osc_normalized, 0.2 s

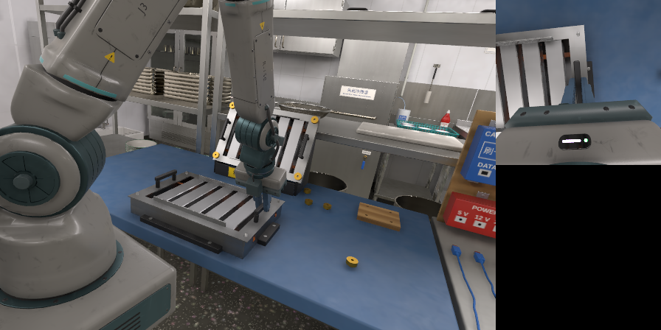R 477 -88 903, 41 7 -91, 16 -99 0, 11. Base. Camera -78 -400 1221, 79 53 -32, 58 -81 11

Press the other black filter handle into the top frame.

[0.000, 0.000, -0.020, 0.000, 0.000, 0.000, 1.00, 0.000, 0.000, 0.000]
